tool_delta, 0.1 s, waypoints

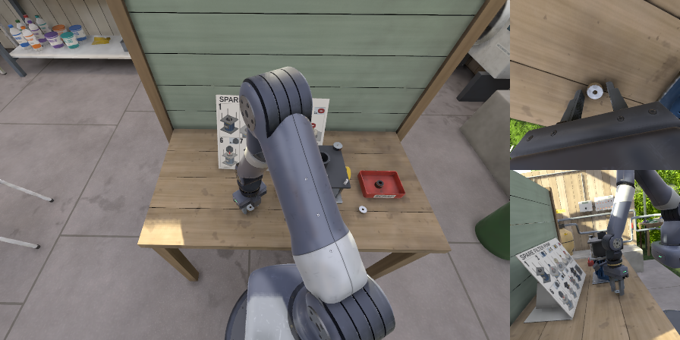R -16 778 395, 0 100 -1, 81 0 59, 44. Base. Camera 799, 0 81 59, 100 0 0

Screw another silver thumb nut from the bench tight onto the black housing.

R499500504500500501500 B500500500
